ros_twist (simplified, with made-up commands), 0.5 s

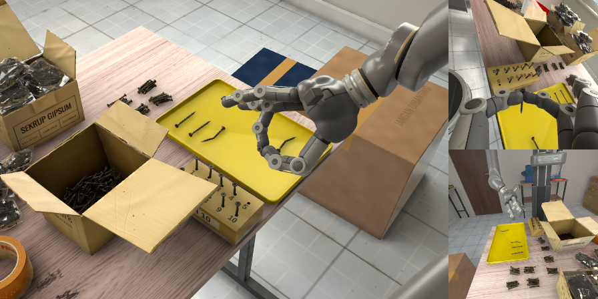R 532 -142 871, 38 67 -64, 92 -21 33, 0, tips 0 -12 157, 30 96 175, 0 8 159, -30 105 172. Camera 107 292 1487, 54 -44 -72, -61 -79 4

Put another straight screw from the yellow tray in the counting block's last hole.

twist: {linear: {x: -0.035, y: 0.054, z: 0.022}, angular: {x: 0.66, y: 0.11, z: -0.14}}
gripper: {position: 0.000}
thumb: {thumb_x: 0.000, thumb_y: 0.000, thumb_z: 0.000}
index: {index_x: 0.000, index_y: 0.000, index_z: 0.000}
middle: {middle_x: 0.000, middle_y: 0.000, middle_z: 0.000}
ring: {ring_x: 0.000, ring_y: 0.000, ring_z: 0.000}
